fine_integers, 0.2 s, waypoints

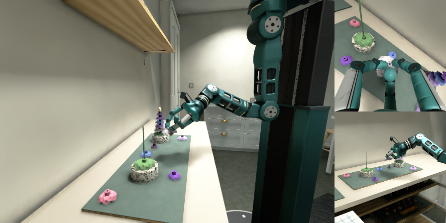R 484 -6 973, 78 -9 -61, -18 -98 -8, 17, tips 0 -15 143, 11 6 153, 19 -11 99. Camera 628 578 1149, -22 -96 -18, -97 22 -1
48385,-591,97311,27988,-3183,13796,1663,0,-1530,14265,1094,631,15286,1897,-1095,9947

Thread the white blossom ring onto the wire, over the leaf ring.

51053,3419,100505,27891,-3419,13761,190,0,-1253,14116,734,397,15089,1906,-1100,9979
